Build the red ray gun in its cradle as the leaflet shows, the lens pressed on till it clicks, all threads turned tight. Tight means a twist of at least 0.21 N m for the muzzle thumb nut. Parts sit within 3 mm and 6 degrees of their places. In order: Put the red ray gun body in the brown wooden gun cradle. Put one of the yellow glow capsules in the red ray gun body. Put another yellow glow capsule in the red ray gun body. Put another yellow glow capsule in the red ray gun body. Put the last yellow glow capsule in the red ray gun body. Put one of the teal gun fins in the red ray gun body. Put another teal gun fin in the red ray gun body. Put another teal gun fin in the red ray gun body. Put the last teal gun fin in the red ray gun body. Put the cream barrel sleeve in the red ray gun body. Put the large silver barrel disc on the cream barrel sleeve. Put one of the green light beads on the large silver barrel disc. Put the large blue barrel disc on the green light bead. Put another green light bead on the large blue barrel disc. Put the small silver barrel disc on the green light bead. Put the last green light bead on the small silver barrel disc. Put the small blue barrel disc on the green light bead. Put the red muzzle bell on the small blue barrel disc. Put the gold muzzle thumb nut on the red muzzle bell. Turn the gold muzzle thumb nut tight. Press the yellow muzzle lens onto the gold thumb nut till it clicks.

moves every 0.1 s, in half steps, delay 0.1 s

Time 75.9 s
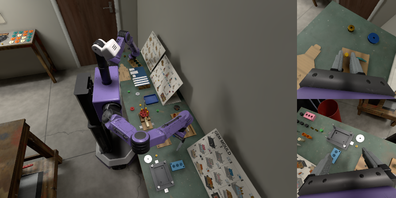C551 R545743349467583455419500559094e497680326 L451782628461579547577500564024e451671557

L499500502500502500476
L500500500
hold
hold
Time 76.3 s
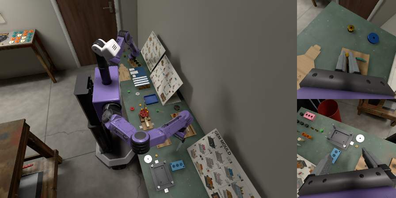C551 R545743349467583455419500559094e497680326 L451782628461579548578500563010e451671557

hold
hold
L500492500
L500482500
L500466500
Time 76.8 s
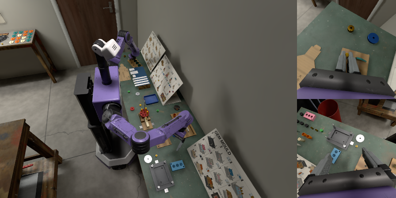C551 R545743349467583455419500559094e497680326 L451782629461579548578500563010e451671557

L501454496
L507452471e496458473
L516456441e507450461
L525462413e519444447
